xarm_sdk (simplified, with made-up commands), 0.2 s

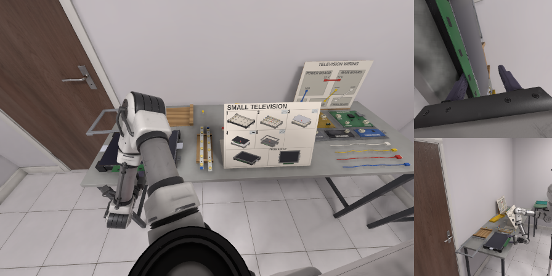R 695 168 65, 97 -20 -11, 11 -2 99, 66. Base. Camera 248 -20 625, 68 -18 -72, -25 -97 0
arm.set_servo_cartesian([694.5, 168.4, 65.3, 96.5, 0.1, 78.5])
arm.set_gripper_position(507)
base.move(0.0, 0.0, 0.0)

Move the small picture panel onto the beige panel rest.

arm.set_servo_cartesian([694.7, 168.9, 65.4, 96.5, 0.0, 78.6])
arm.set_gripper_position(208)
base.move(0.3, 0.2, 0.0)
